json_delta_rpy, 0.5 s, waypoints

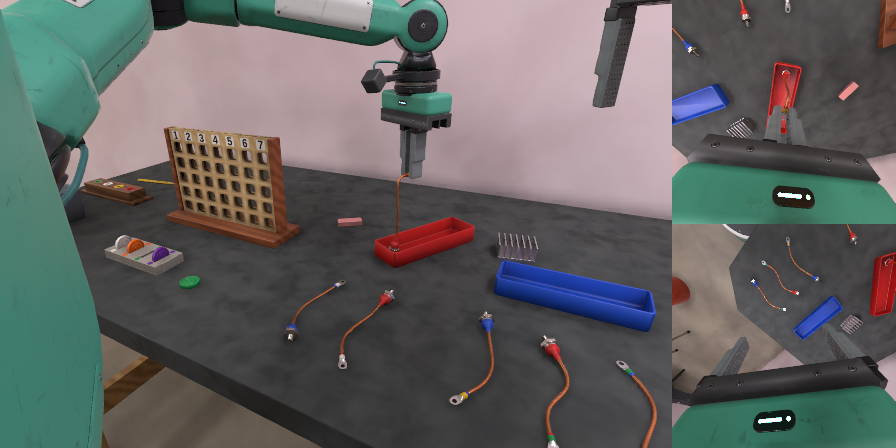R 597 101 297, 0 0 -100, 0 100 0, 110. L 576 436 157, 0 0 -100, -9 100 0, 9. Camera 197 -92 349, 38 83 -41, 90 -43 -3

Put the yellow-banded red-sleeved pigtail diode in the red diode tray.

{"right": {"position": {"x": 0.3, "y": 0.0, "z": -0.3}, "rotation": {"roll": 0.1, "pitch": 0.0, "yaw": 0.0}}, "left": {"position": {"x": 100.0, "y": 8.2, "z": -81.7}, "rotation": {"roll": 0.0, "pitch": -0.1, "yaw": 0.0}, "grip": 0.00}}
